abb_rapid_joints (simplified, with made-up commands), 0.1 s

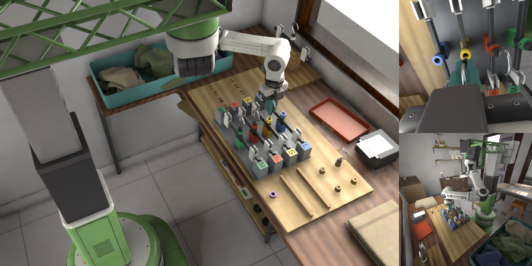R joints -73 65 101 119 -65 -91 42, 663 33 172, 0 -5 -100, -100 -1 0, 8. Torso joints 558. Base. Camera -27 -802 1223, 28 60 -75, 90 -44 -2
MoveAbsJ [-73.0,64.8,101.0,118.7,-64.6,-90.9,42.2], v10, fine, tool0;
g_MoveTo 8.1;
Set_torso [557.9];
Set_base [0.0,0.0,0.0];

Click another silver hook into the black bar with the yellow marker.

MoveAbsJ [-73.5,63.8,102.3,117.6,-63.6,-89.6,43.2], v80, fine, tool0;
g_MoveTo 0.1;
Set_base [0.1,-0.1,0.0];
